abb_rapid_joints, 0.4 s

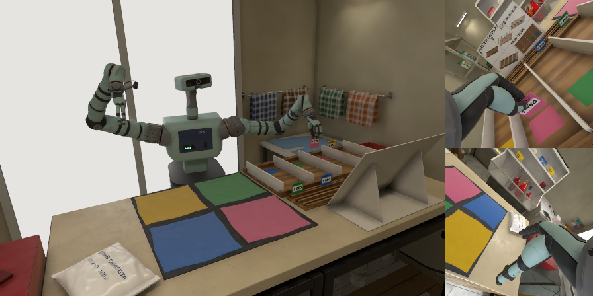R joints 107 85 -43 91 -139 136 163, 441 -332 348, 0 0 -100, 100 0 0, 81, tips 13 -10 103, 18 89 104, 3 90 105. L joints -19 74 65 103 115 -111 41, 316 600 136, 7 3 -100, -97 -22 -7, 1, tips 13 -32 104, 17 -45 105, 3 -46 105. Torso joints 264. Base. Camera 1677 -218 589, -93 21 -31, 24 97 -5
T_ROB_R: MoveAbsJ [106.6,84.5,-43.0,91.5,-138.9,135.8,163.0], vmax, fine, tool0;
T_ROB_R: g_MoveTo 80.6;
T_ROB_R: Set_thumb [12.6,-10.4,103.3];
T_ROB_R: Set_index [17.8,89.0,104.3];
T_ROB_R: Set_middle [3.4,89.6,105.3];
T_ROB_L: MoveAbsJ [-19.0,74.0,65.1,103.4,114.9,-110.8,40.8], vmax, fine, tool0;
T_ROB_L: g_MoveTo 0.6;
T_ROB_L: Set_thumb [12.5,-32.4,104.2];
T_ROB_L: Set_index [17.3,-44.9,105.2];
T_ROB_L: Set_middle [3.3,-46.3,105.1];
Set_torso [263.8];
Set_base [0.0,0.0,0.0];

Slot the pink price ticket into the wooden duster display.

T_ROB_R: MoveAbsJ [106.6,84.4,-43.1,91.4,-139.0,135.7,163.0], vmax, fine, tool0;
T_ROB_L: MoveAbsJ [-26.2,65.9,76.2,107.1,120.8,-117.2,38.1], vmax, fine, tool0;
T_ROB_L: g_MoveTo 0.0;
T_ROB_L: Set_thumb [13.8,-38.9,102.5];
T_ROB_L: Set_index [17.1,-40.8,103.6];
T_ROB_L: Set_middle [3.4,-44.5,104.3];
